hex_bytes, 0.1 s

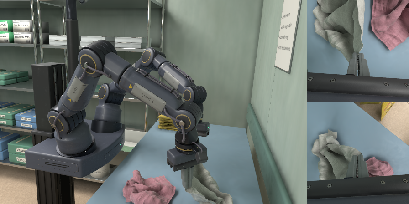R 116 424 700, 8 99 12, -91 12 -39, 2. L 164 418 908, 2 99 -11, -89 6 44, 2. Base. Camera 1409, 1 24 97, 100 -3 0

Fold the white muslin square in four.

7D07C87028557C98AEFB77E77E16FA8388247D3FAF800800800
